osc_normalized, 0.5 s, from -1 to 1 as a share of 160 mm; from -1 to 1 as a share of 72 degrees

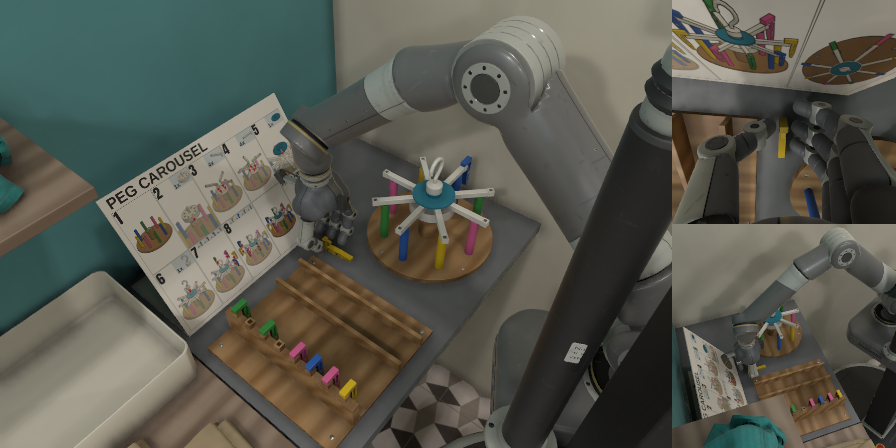R 351 532 24, 6 -2 -100, 92 -39 6, 20, tips 0 -23 175, 30 20 178, 0 20 178, -30 20 178. Base. Camera -388 292 847, 68 20 -71, 24 -97 -4

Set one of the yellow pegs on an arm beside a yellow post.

[-0.002, -0.003, -0.004, 0.000, 0.000, 0.000, 0.88, 0.000, 0.035, 0.001, 0.000, 0.000, 0.000, 0.000, -0.040, -0.013, 0.000, 0.000, 0.000, 0.000, 0.000, 0.000]
